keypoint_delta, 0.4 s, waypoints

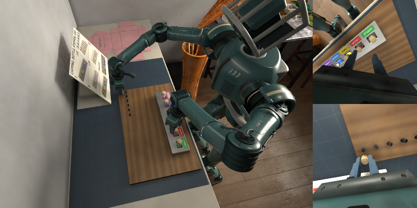R -208 884 802, 0 100 0, 21 0 -98, 21. L 89 783 488, -1 100 1, -62 0 -79, 45. Base. Camera 914, 0 78 62, 100 0 0

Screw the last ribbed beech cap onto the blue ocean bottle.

R512474492505500480497499521 L509476398530500486473500511 B500500500
